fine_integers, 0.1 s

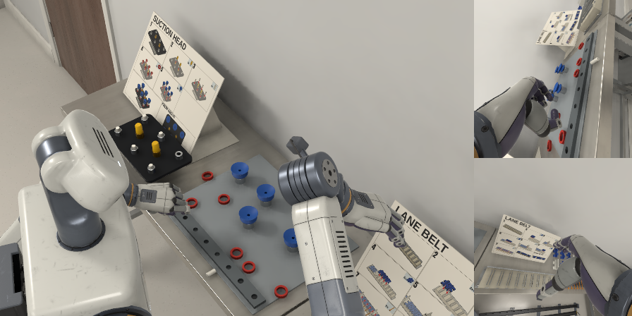R 500 -117 519, 0 0 -100, 100 0 0, 96, tips 15 -12 123, 21 106 124, 4 106 125, -13 107 122, -28 104 102. L 270 416 78, 59 19 -79, -73 54 -42, 10, tips 18 -29 106, 17 -65 108, 6 -43 74, -10 -40 66, -21 -39 60. Base. Camera 122 -775 1445, 18 69 -70, 96 -28 -3
49983,-11747,51863,22203,22218,-10,9600,1497,-1202,12307,2111,10563,12424,396,10632,12533,-1253,10667,12163,-2814,10435,10223,27048,41642,7770,-12466,21541,-1855,967,1759,-2942,10607,1747,-6470,10800,631,-4348,7413,-959,-4005,6597,-2109,-3938,5993,0,0,0

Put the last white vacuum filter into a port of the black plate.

49993,-11749,51863,22205,22215,-5,9600,1492,-1200,12307,2113,10562,12425,393,10631,12533,-1256,10666,12164,-2815,10434,10224,28063,37835,7320,-10425,22002,-1030,966,1808,-2881,10666,1727,-6516,10794,628,-4362,7438,-963,-4008,6534,-2090,-3939,6008,3,-9,-1
